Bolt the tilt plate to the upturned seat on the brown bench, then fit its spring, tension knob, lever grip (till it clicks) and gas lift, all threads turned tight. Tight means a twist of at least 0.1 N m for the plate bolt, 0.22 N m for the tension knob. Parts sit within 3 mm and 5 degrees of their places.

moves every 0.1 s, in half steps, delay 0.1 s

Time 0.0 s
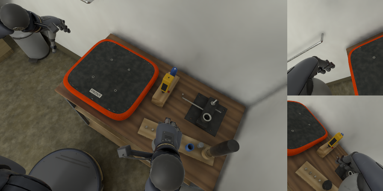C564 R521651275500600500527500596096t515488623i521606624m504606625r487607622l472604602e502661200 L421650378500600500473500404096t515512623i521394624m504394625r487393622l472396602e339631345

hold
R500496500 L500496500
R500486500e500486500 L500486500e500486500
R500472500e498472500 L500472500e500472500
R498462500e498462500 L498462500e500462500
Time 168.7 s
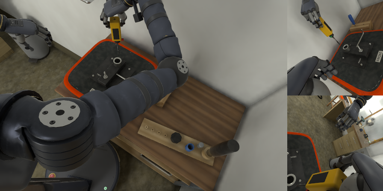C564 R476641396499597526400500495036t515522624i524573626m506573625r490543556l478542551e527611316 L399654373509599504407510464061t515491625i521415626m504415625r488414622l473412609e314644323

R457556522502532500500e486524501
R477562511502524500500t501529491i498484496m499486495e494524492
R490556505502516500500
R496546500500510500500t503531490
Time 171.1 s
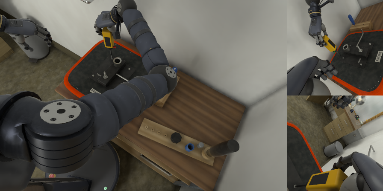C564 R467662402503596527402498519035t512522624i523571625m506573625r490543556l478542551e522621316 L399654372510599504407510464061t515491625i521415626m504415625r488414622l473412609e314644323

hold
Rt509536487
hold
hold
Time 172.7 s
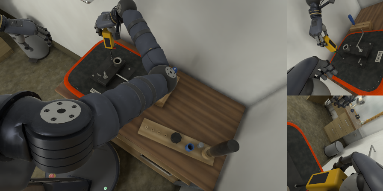C564 R467663401504596526402498519035t514522624i523572625m505573625r490543556l478542551e521622316 L399654372510599504407510464061t515491625i521415626m504415625r488414622l473412609e314644323

R504520500
Rt508536487m500483494
hold
R502520498
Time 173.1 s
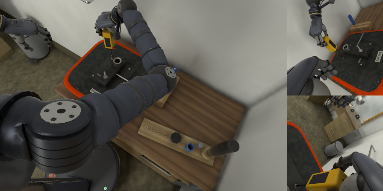C564 R467663402504596526402498519035t515522624i523572625m506573625r490543556l478542551e521622316 L399654372510599504407510464061t515491625i521415626m504415625r488414622l473412609e314644323

hold
hold
hold
hold
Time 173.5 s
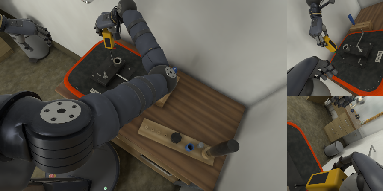C564 R467663402504596526402498519035t514522624i524572625m506573625r490543556l478542551e521622316 L399654372510599504407510464061t515491625i521415626m504415625r488414622l473412609e314644323

R502520498
hold
R504520500
R504520500t514534488i498484496
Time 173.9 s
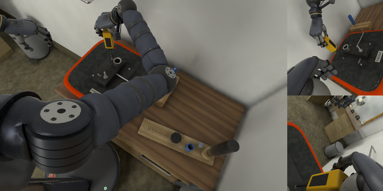C564 R466663401503596527402498518035t509521624i524570625m507573625r490543556l478542551e521622316 L399654372510599504407510464061t515491625i521415626m504415625r488414622l473412609e314644323

Rt516533489i498486497m498483495
Rt519533490i498489498m498484496
Rt521532490m498486496
R504512502498498498500t522530491i498491498m498487497
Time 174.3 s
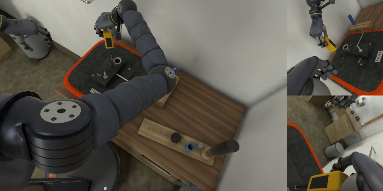C564 R466664401502596526402497517035t506520623i524568625m507573624r490543556l478542551e521622316 L399654372510599504407510464061t515491625i521415626m504415625r488414622l473412609e314644323

R506502500498486498500t522529492
R506494500498476498500
R504490500500470498500t519528492
R504488500500468498500m499487496
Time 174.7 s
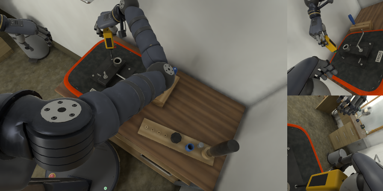C564 R467663402498597526400498498036t514521624i524571625m506573625r490543556l478542551e519621319 L399654373510599504407510463061t515491625i521415626m504415625r488414622l473412609e314644323

R502488498500468500500
R500490498502466500500t511530491i497485496m499487496
R500490498502466500500t507531489i497483495m499486495
R500490498500470500500t504532489i498481495
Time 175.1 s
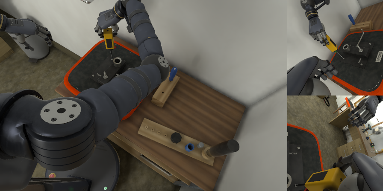C564 R467663402493597525403499474035t523522624i523573626m506571625r490543556l478542551e515619324 L399654373509599504407510464061t515491625i521415626m504415625r488414622l473412609e314644323

R500488500500476502500t500531489
R498488498500484502500t498533489i499479494m500487495
R500498496t496533488
Rt496533488
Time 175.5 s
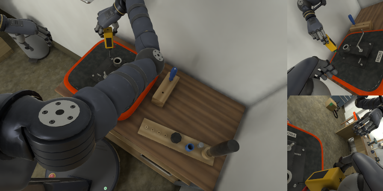C564 R467661401488596524409499459035t525522624i523573626m505570625r490543556l478542551e511616328 L399654373510599504407510464061t515491625i521415626m504415625r488414622l473412609e314644323

Rt495532489i499480494m500488495
hold
Rt496531490i499482495m500489496
R500496498
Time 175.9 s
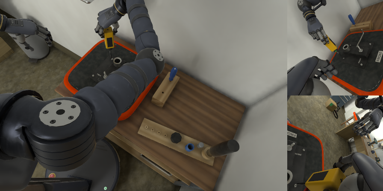C564 R467661402488596524409498459035t521521624i523573625m506571625r490543556l478542551e511616328 L399654373510599504407510464061t515491625i521415626m504415625r488414622l473412609e314644323

R500480498t498530491i498483496
R498462496500502500500e512484499
R483466479500514498500e529494482
R466482456500526498500t499530490i499484496e542514462
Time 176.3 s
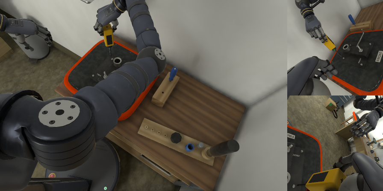C564 R467656401489596524408499461036t518521625i523572625m506572625r490543556l478542551e512615328 L399654373510599504407510464061t515491625i521415626m504415625r488414622l473412609e314644323

R457496442500530500500e543526452
R455498440500532502500t499530490e538522454
R453498443500532500500t500532489i499483495m500486495
R453498443500532500500
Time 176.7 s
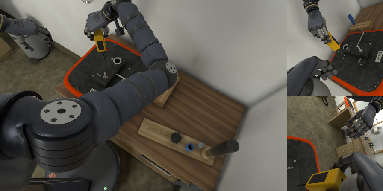C564 R456656388497597526401500487036t516521624i524572625m506572625r490543556l478542551e523620316 L399654373510599504407510464061t515491625i521415626m504415625r488414622l473412609e314644323

R453498443500532502500
R455498444500532502500t501533489
R459500448498530500500
R464502456498526500500t502533489
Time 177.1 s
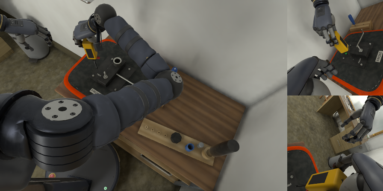C564 R447656376503597526401500511036t514521624i524572625m506573625r490543556l478542551e526622310 L399654373510599504407510464061t515491625i521415626m504415625r488414622l473412609e314644323

R474510471500516500500t503532489i498484496
R487520485500508500500
R496516494
hold
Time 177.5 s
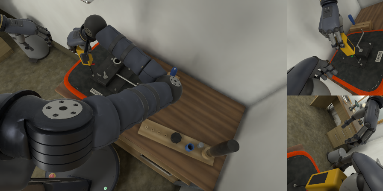C564 R443659372505597526402500519036t515521624i524572625m506573625r490543556l478542551e526625309 L399654373510599504407510464061t515491625i521415626m504415625r488414622l473412609e314644323

hold
hold
R502502500500500504500
R504506502498500506500
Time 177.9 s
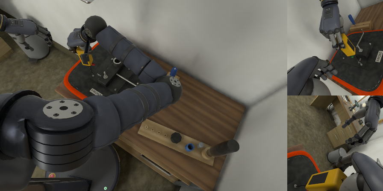C564 R443659372504597526402499519036t514521624i524572625m506573625r490543556l478542551e526625309 L399654373510599504407510464061t515491625i521415626m504415625r488414622l473412609e314644323

R504510502
R502510500
R500512498
R500514498
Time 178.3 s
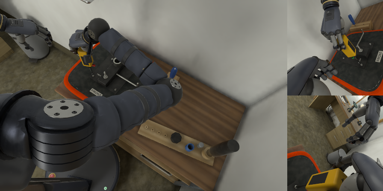C564 R444662372502597525402497519036t514521624i524572625m506573625r490543556l478542551e526626307 L399654373510599504407510464061t515491625i521415626m504415625r488414622l473412609e314644323

R500518498
R502522500t505533489i498483496m499484495
hold
Rt508535488i498482495m499482494
